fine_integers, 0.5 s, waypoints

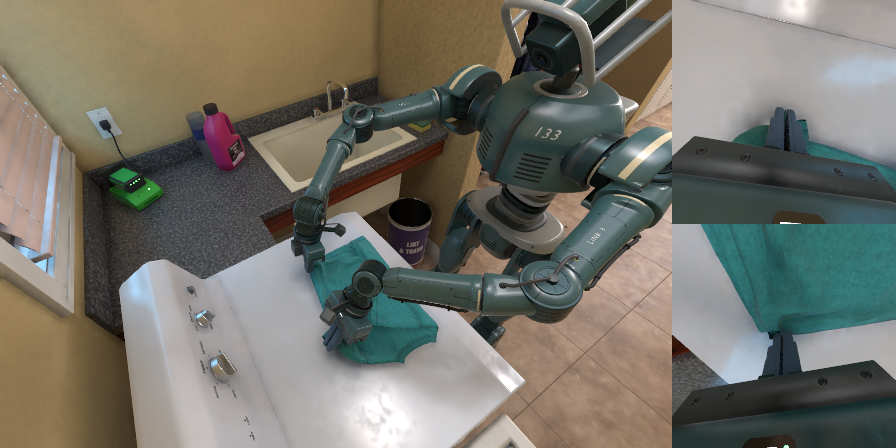R 619 -161 972, 14 -1 -99, 6 100 -1, 1. L 673 72 983, 53 1 -85, 0 -100 -1, 4. Base. Camera 761 367 1686, -29 -64 -71, -87 48 -8
61864,-16086,97217,833,29978,-151,139,67306,7185,98305,-30068,86,-8645,357,0,0,0

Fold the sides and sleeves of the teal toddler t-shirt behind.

60478,-16078,98054,810,28890,-129,271,64393,6943,99383,-29718,76,-9757,0,-25,22,1
